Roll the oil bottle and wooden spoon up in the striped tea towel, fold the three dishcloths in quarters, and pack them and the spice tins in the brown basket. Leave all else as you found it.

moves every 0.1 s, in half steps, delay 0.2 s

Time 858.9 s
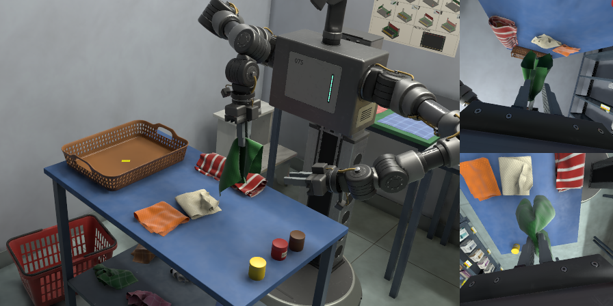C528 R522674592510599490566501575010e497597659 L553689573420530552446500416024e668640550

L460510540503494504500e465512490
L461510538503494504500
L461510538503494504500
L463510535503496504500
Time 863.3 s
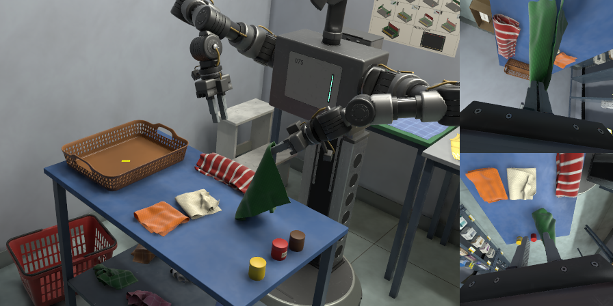C528 R502662607526594477563501577028e472596684 L542673585434566537453502412002e650615549

R468528521488494480500 L499458502482496465500
R470528522486494479500 L501458503482496465500
R470528522486494479500 L501458503482496465500
R470526522486494479500 L502458505482496465500
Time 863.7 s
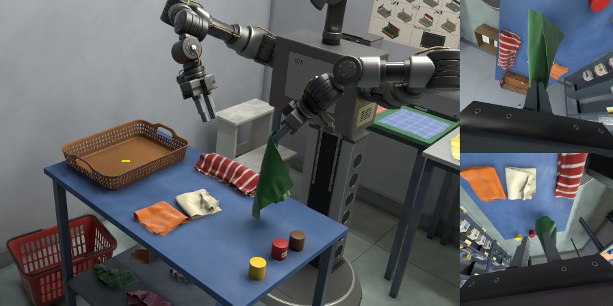C528 R495666613540587470561500580028e462604696 L543664585452584526456502410002e640597556

R470528522486494479500 L500458504482496465500
R470528522485496481500 L501458503482496465500
R470528522485496481500 L501460503484498466500
R473528520485494481500 L501460503483498468500
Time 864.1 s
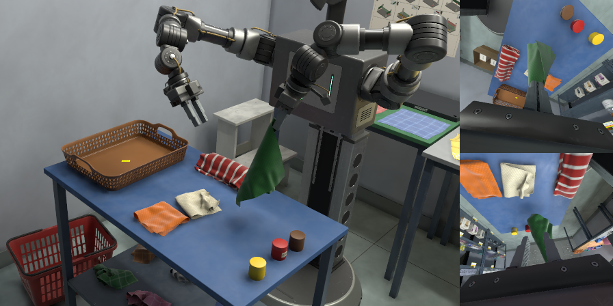C528 R488671618554576463557499582028e455616707 L543654585474596513459501409002e627580568

R491528509486494479500 L500470504483498468500e427452586
R508528498488494480500 L499480506485498469500
R515528492490494481500 L497484505488498471500
R518528492488494480500 L498484504488498471500
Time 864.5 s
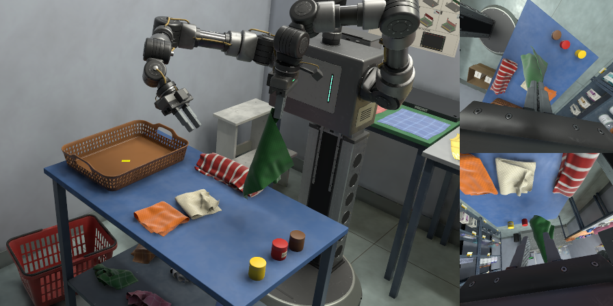C528 R485678621566563458554500584028e451627715 L543647586498600501460500408002e612569585

R518528492488494480500 L498484504488496471500
R517528493488496480500 L498482508487496470500
R517528493488496480500 L498484508487498470500
R514528494488496480500 L498484508489498474500
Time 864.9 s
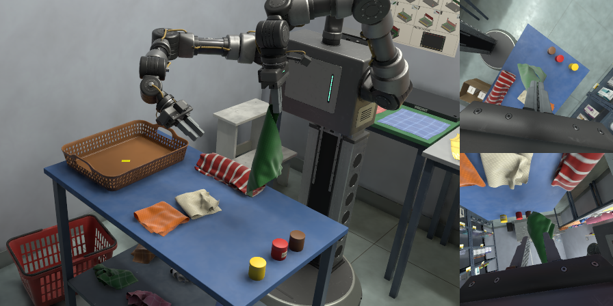C528 R488684619576549457549499587028e450638715 L543643587519598493463500407002e596565602

R509516496 L498490504493500483500
L500496500497500494500
R504498497500500500500 L504500497
hold
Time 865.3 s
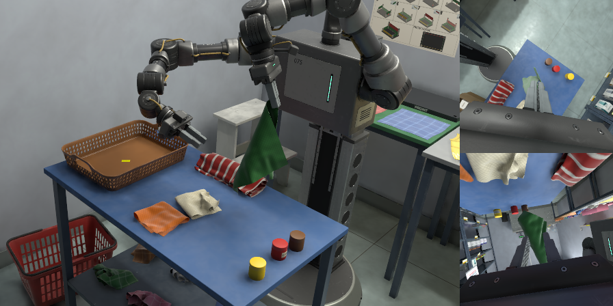C528 R490688618582537456548500588028e450647714 L542641589535593486463500407002e581568622

hold
hold
R497500501
R498500499 L499500502
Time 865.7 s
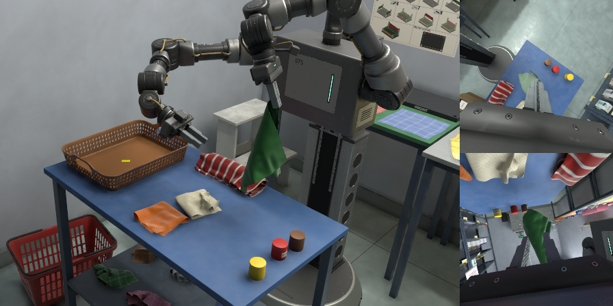C528 R491688618582537456547500588028e450647714 L542641588534593486464500407002e581568622

hold
hold
hold
hold
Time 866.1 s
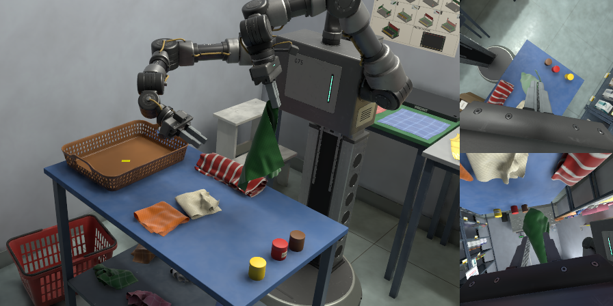C528 R491688618582537456547500588028e450647714 L542641588534593486464500407002e581568622

R500500500
hold
hold
hold
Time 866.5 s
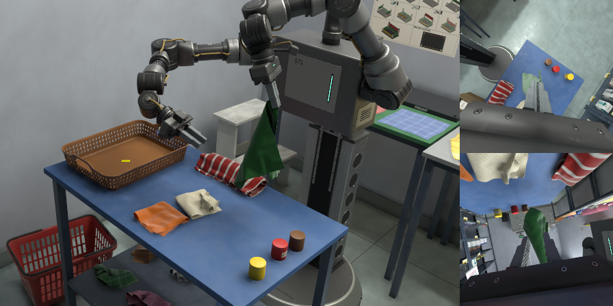C528 R490688618582537456547500588028e450647714 L542641588534593486464500407002e581568622

hold
hold
hold
hold
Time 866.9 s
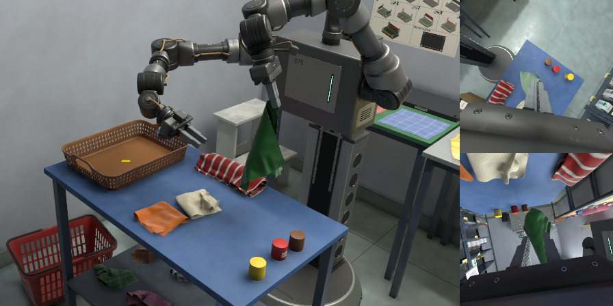C528 R490688618582537456547500588028e450647714 L542641588534593486464500407002e581568622

hold
hold
hold
hold
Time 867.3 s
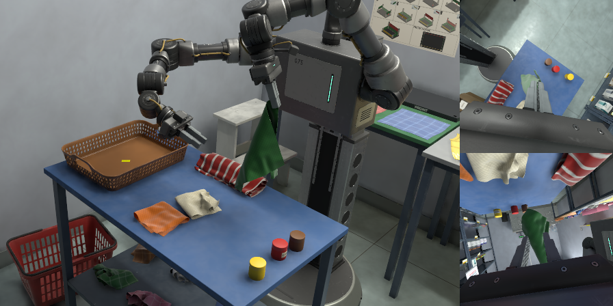C528 R490688618582537456547500588028e450647714 L542641588534593486464500407002e581568622

hold
hold
hold
hold
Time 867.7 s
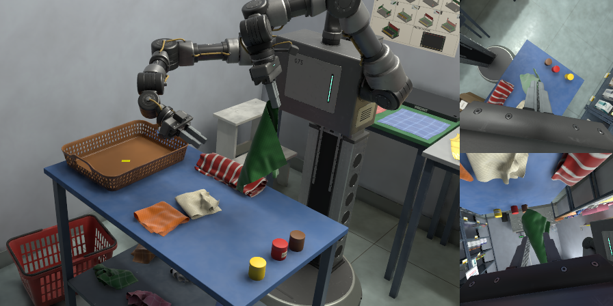C528 R490688618582537456547500588028e450647714 L542641588534593486464500407002e581568622

hold
hold
hold
hold
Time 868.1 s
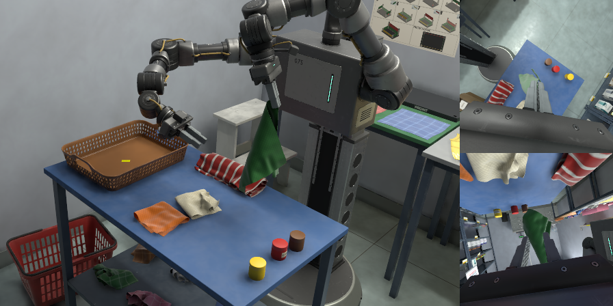C528 R490688618582537456547500588028e450647714 L542641588534593486464500407002e581568622

hold
hold
hold
hold
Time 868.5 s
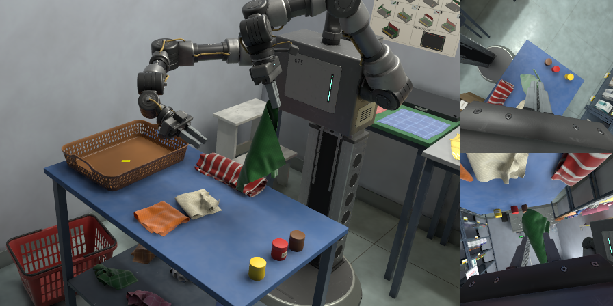C528 R490688618582537456547500588028e450647714 L542641588534593486464500407002e581568622

hold
hold
hold
hold
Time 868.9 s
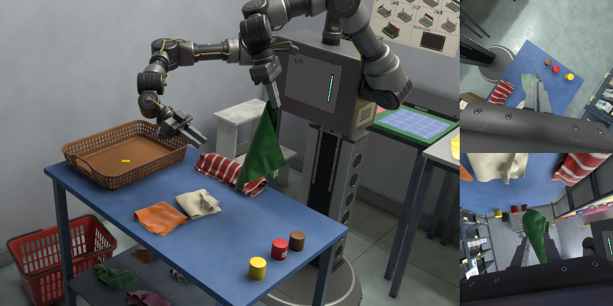C528 R490688618582537456547500588028e450647714 L542641588534593486464500407002e581568622

hold
hold
hold
hold
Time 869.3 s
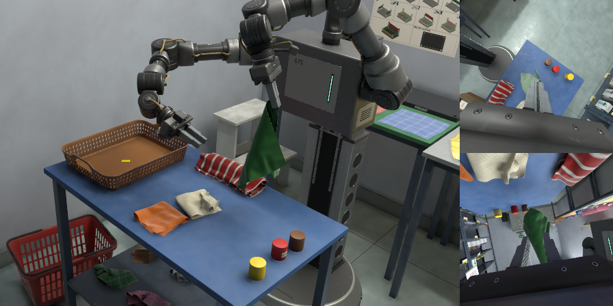C528 R490688618582537456547500588028e450647714 L542641588534593486464500407002e581568622

hold
R498494504476490515500 L498500499496480507500
R494486506451482528500e496476516 L494500499493458512500e513496475
R492482507444478533500 L494500499491450516500
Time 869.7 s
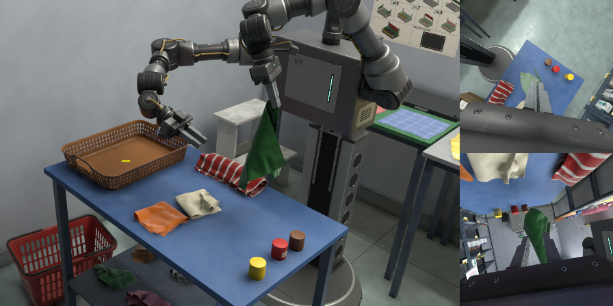C528 R490688618582537456547502588028e450647714 L542641589534593486465499406002e581568622

R494484508443478535500 L494500499491450516500e522494468
R493484510443478535500 L494500499491450516500
R493484510445478534500 L491498500494450515500e522498467
R491484509445478534500 L491498500494450515500e522498467
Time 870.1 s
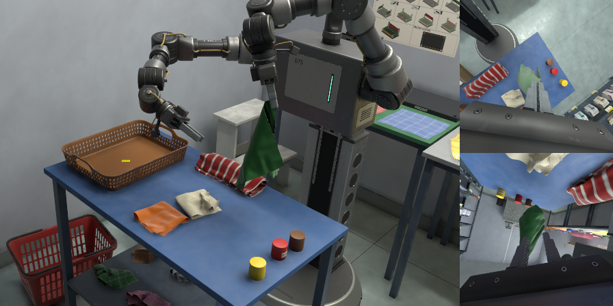C528 R489685619579539453526549583028e449642718 L540641588528596492502491400002e584567616

R492484507446478537500 L491500500495450513500e522500464
R492484507446478537500 L494500499498448512500e522500464
R494484508446476537500 L494500499498450512500
R494484508446476537500 L494500499498450512500e521502466
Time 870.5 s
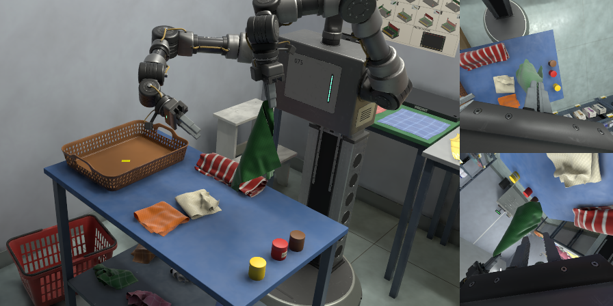C528 R487681621577540450496581558028e449638722 L538641588520598497539489409002e589567609

R494484508448478538500 L493500501499448511500
R500490504447478535500 L493500501501448510500e519504469
R508494502447480535500 L492498498501448510500
R511496501448480533500 L492498498502448508500e521504470
